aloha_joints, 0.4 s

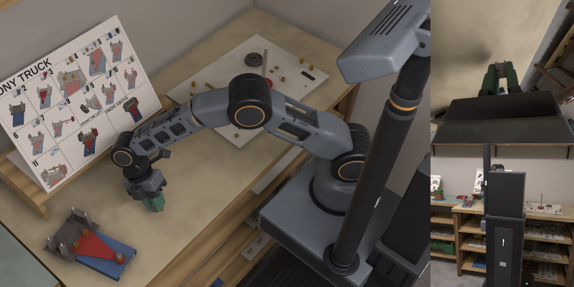R joints -42 49 77 14 73 105, 398 365 54, -39 -4 -92, -86 -35 38, 17. Torso joints 505. Base. Camera -237 817 1186, 44 -48 -76, -73 -68 0
[-0.737, 0.862, 1.338, 0.242, 1.279, 1.827, 0.18, 0.505, 0.000, 0.000, 0.000]

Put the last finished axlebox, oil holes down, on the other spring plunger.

[-0.662, 0.901, 1.327, 0.572, 1.283, 1.320, 0.00, 0.505, 0.000, 0.000, 0.000]
